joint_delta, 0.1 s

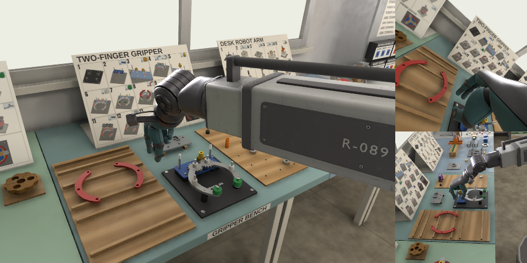R joints -18 82 57 -20 -49 33, 668 168 108, 1 0 -100, 99 -11 1, 26, tips 15 27 122, 24 68 123, 6 68 123, -9 31 78, -18 33 70. Torso joints 637. Base. Camera 83 401 510, 75 -45 -48, -49 -87 5

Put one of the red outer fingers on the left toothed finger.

R500500504525507460501t500500500i500500500m500499500r500500500l500500500 B500500500
